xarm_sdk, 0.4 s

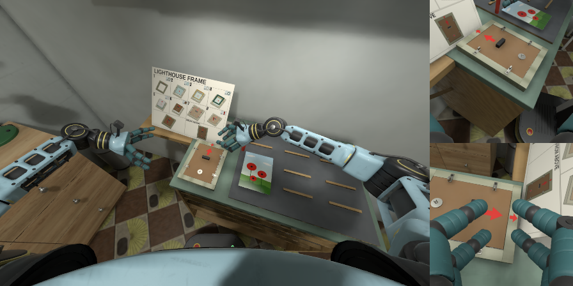R 504 -36 116, 20 79 -57, 98 -18 10, 24, tips 19 -21 130, 19 19 130, -19 19 129, -19 -19 129. L 445 236 151, 12 -89 -44, -97 -21 16, 112, tips 19 88 117, 19 -88 117, -19 -88 118, -19 87 118. Base. Camera 127 0 602, 60 -1 -80, -1 -100 0
right.set_servo_cartesian([504.5, -35.6, 116.4, 170.2, -54.5, 87.6])
right.set_gripper_position(180)
right.move_thumb(18.7, -21.2, 130.0)
right.move_index(18.6, 18.7, 129.6)
right.move_middle(-18.6, 18.7, 129.5)
right.move_ring(-18.6, -19.3, 129.5)
left.set_servo_cartesian([445.2, 236.4, 150.9, 160.5, -62.3, -60.5])
left.set_gripper_position(850)
left.move_thumb(18.6, 88.5, 117.3)
left.move_index(18.6, -88.5, 117.3)
left.move_middle(-18.6, -87.9, 117.6)
left.move_ring(-18.6, 87.5, 117.9)
base.move(0.0, 0.0, 0.0)

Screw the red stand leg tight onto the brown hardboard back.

right.set_servo_cartesian([545.2, -115.0, 119.7, 169.7, -22.4, 106.8])
right.set_gripper_position(242)
right.move_thumb(18.7, -24.2, 130.8)
right.move_index(18.6, 23.9, 130.7)
right.move_middle(-18.6, 23.9, 130.9)
right.move_ring(-18.6, -24.0, 130.9)
left.set_servo_cartesian([445.4, 235.7, 151.0, 160.5, -62.2, -60.6])
left.move_thumb(18.6, 88.5, 117.4)
left.move_index(18.6, -88.6, 117.6)
left.move_middle(-18.6, -88.5, 117.0)
left.move_ring(-18.6, 88.8, 116.7)
base.move(0.1, 0.0, 0.0)
